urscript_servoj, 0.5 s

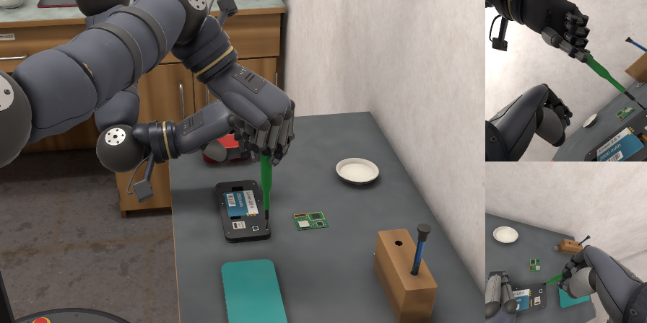R joints 40 38 -71 113 11 -88 88, 488 -154 1022, 4 1 -100, 94 -34 3, 2, tips 17 34 124, 16 58 125, 6 45 63, -10 43 56, -22 42 50. L joints 21 -2 -86 60 -75 -90 107, 484 -37 962, 84 25 -49, -51 3 -86, 0, tips 21 -44 80, 18 -48 125, 6 -43 74, -10 -40 67, -22 -39 60. Torso joints 924. Base. Camera 509 -868 1489, -6 83 -56, 100 7 -1
servoj([0.6926, 0.6718, -1.2360, 1.9773, 0.1899, -1.5387, 1.5403]) # right
rq_move(249) # right
set_thumb([0.017, 0.034, 0.124]) # right
set_index([0.016, 0.058, 0.125]) # right
set_middle([0.006, 0.045, 0.063]) # right
set_ring([-0.010, 0.043, 0.056]) # right
set_little([-0.022, 0.042, 0.050]) # right
servoj([0.3713, -0.0317, -1.5088, 1.0410, -1.3039, -1.5644, 1.8650]) # left
rq_move(255) # left
set_thumb([0.021, -0.044, 0.080]) # left
set_index([0.018, -0.048, 0.125]) # left
set_middle([0.006, -0.043, 0.074]) # left
set_ring([-0.010, -0.040, 0.067]) # left
set_little([-0.022, -0.039, 0.060]) # left
set_torso([0.924])
set_base([0.000, 0.000, 0.0000])

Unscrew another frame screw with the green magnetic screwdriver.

servoj([0.7011, 0.7476, -1.2579, 1.9870, 0.2321, -1.3499, 1.3917]) # right
rq_move(255) # right
set_thumb([0.017, 0.061, 0.113]) # right
set_index([0.021, 0.032, 0.113]) # right
set_ring([-0.011, 0.042, 0.056]) # right
servoj([0.3731, -0.0315, -1.5074, 1.0404, -1.3018, -1.5616, 1.8651]) # left
set_index([0.017, -0.048, 0.124]) # left
set_middle([0.006, -0.043, 0.075]) # left
set_base([0.000, 0.000, -0.0002])
